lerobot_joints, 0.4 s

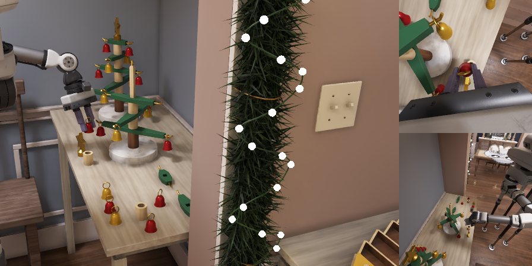R joints -87 99 103 118 68 62 62, 620 131 137, 4 -38 -92, -99 -11 0, 28. Torso joints 671. Base. Camera -274 -1118 800, 70 59 -41, 66 -75 4
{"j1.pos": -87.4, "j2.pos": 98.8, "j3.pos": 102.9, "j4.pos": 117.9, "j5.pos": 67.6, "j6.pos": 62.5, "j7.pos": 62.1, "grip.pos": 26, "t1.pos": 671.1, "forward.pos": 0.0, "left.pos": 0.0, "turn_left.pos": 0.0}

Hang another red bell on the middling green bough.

{"j1.pos": -83.1, "j2.pos": 100.9, "j3.pos": 97.8, "j4.pos": 101.1, "j5.pos": 60.9, "j6.pos": 68.2, "j7.pos": 61.3, "grip.pos": 0, "t1.pos": 671.0, "forward.pos": 0.2, "left.pos": 0.1, "turn_left.pos": 0.0}
